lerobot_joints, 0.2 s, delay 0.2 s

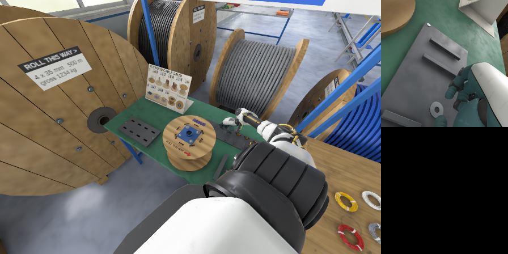R joints -9 58 60 101 -40 -60, 308 -618 800, 2 0 -100, 98 18 2, 15, tips 17 26 107, 17 68 108, 6 43 74, -10 40 66, -21 39 59. Torso joints 450. Base. Head -41 51. Camera 47 -57 1546, 48 -41 -78, -66 -76 0
{"j1.pos": -9.2, "j2.pos": 57.6, "j3.pos": 60.3, "j4.pos": 100.7, "j5.pos": -40.1, "j6.pos": -59.6, "grip.pos": 15, "thumb_x.pos": 17.4, "thumb_y.pos": 25.9, "thumb_z.pos": 106.8, "index_x.pos": 17.0, "index_y.pos": 68.1, "index_z.pos": 108.2, "middle_x.pos": 6.2, "middle_y.pos": 43.3, "middle_z.pos": 74.3, "ring_x.pos": -9.7, "ring_y.pos": 40.2, "ring_z.pos": 65.7, "little_x.pos": -21.0, "little_y.pos": 39.2, "little_z.pos": 59.4, "t1.pos": 449.6, "forward.pos": 0.0, "left.pos": 0.0, "turn_left.pos": 0.0, "pan.pos": -40.9, "tilt.pos": 51.0}

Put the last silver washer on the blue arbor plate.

{"j1.pos": -3.4, "j2.pos": 54.2, "j3.pos": 53.0, "j4.pos": 100.3, "j5.pos": -44.0, "j6.pos": -67.4, "grip.pos": 16, "thumb_x.pos": 17.6, "thumb_y.pos": 25.1, "thumb_z.pos": 106.7, "index_x.pos": 16.8, "index_y.pos": 68.1, "index_z.pos": 108.2, "middle_x.pos": 6.2, "middle_y.pos": 43.3, "middle_z.pos": 74.4, "ring_x.pos": -9.7, "ring_y.pos": 40.2, "ring_z.pos": 65.7, "little_x.pos": -21.7, "little_y.pos": 38.9, "little_z.pos": 59.5, "t1.pos": 449.6, "forward.pos": 0.2, "left.pos": 0.0, "turn_left.pos": 0.0, "pan.pos": -40.9, "tilt.pos": 51.0}
